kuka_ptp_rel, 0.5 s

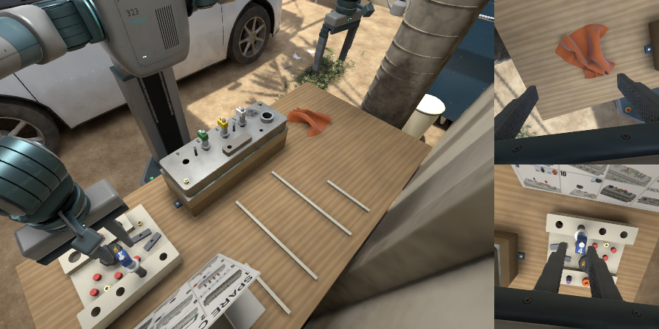R joints 102 57 -99 88 97 -92 31, 634 -434 1009, -1 1 -100, 0 -100 -1, 32. L joints 101 68 -89 105 96 -99 27, 544 447 1040, 0 0 -100, -18 -98 0, 128. Torso joints 693. Base. Camera 918 -356 1482, -43 43 -79, 70 72 1

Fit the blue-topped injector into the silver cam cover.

R: PTP_REL {A1 -0.43, A2 0.07, A3 -0.41, A4 -0.34, A5 -0.20, A6 0.74, A7 -0.45}
